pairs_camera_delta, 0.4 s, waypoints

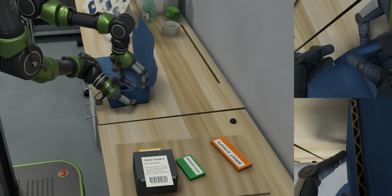R -50 11 1486, 71 40 58, -32 -55 77, 3, tips 0 1 141, 12 21 146, -12 21 144. L -33 -48 1456, 48 81 34, -79 22 58, 20, tips 0 14 140, 12 -23 146, -12 -23 146. Base. Camera 922, 3 -80 -60

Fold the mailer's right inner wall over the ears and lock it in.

R: position x=-4 y=-6 z=+6 rotation rx=+3.2 ry=-0.8 rz=+1.2 grip=+4 thumb thumb_x=+0 thumb_y=-3 thumb_z=+0 index index_x=+0 index_y=+2 index_z=+0 middle middle_x=+0 middle_y=+2 middle_z=+1 | L: position x=+0 y=+15 z=+13 rotation rx=-0.2 ry=-0.2 rz=+0.3 grip=+43 thumb thumb_x=+0 thumb_y=+42 thumb_z=+6 index index_x=+0 index_y=+0 index_z=+0 middle middle_x=+0 middle_y=+0 middle_z=+0 | base forward=+0 left=+0 turn_left=+0.0
